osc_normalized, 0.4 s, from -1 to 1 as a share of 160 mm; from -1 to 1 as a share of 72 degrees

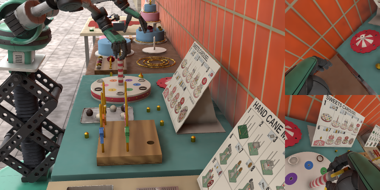R 470 -133 152, 1 1 -100, 71 -70 0, 16, tips 14 32 124, 25 64 125, 6 61 125, -11 43 56, -22 42 51. L 575 219 209, -1 1 -100, -98 20 1, 96, tips 15 12 123, 21 -106 124, 4 -106 125, -13 -107 122, -28 -104 102. Base. Camera 415 -1719 573, 10 93 -37, 99 -11 -1

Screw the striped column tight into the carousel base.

[-0.002, 0.000, 0.000, 0.002, 0.003, -0.049, 0.99, 0.000, 0.000, 0.000, 0.000, 0.000, 0.000, 0.000, 0.000, 0.000, 0.000, 0.000, 0.000, 0.000, 0.000, 0.000, 0.000, 0.000, 0.000, 0.000, 0.000, 0.000, -1.00, 0.000, 0.000, 0.000, 0.000, 0.000, 0.000, 0.000, 0.000, 0.000, 0.000, 0.000, 0.000, 0.000, 0.000, 0.000, 0.000, 0.000, 0.000]
